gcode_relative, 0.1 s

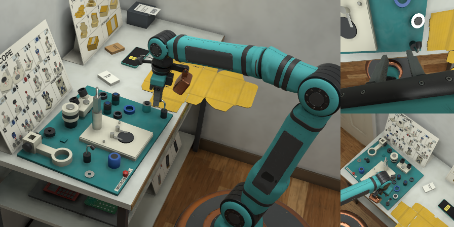R 437 -182 126, 0 1 -100, -4 -100 -1, 41. Camera 249 1182 1158, 8 -78 -62, -98 -18 10

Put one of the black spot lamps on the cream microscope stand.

G91 G1 X-4.8 Y-10.1 Z-11.9 A0.0 B0.1 C-1.5 S40.5
